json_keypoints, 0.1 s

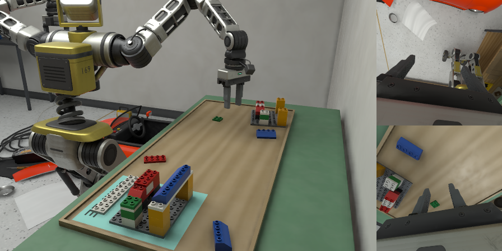R 76 -574 936, 0 0 -100, -88 48 0, 44. L 288 364 1074, 0 0 -100, 0 -100 0, 110. Base. Camera -951 -834 1272, 86 36 -37, 38 -92 0
{"right": {"points": [75.6, -573.3, 1056.5, 104.1, -589.0, 936.6, 47.6, -558.3, 936.3]}, "left": {"points": [288.6, 364.2, 1193.6, 288.5, 299.2, 1073.6, 288.4, 429.2, 1073.6]}, "base": [0.0, 0.0, 0.000]}

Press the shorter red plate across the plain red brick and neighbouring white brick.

{"right": {"points": [23.9, -548.0, 1052.5, 54.9, -558.4, 932.7, -6.3, -538.5, 932.4]}, "left": {"points": [288.4, 364.2, 1193.5, 288.5, 299.2, 1073.5, 288.4, 429.2, 1073.5]}, "base": [-0.1, 0.0, 0.000]}
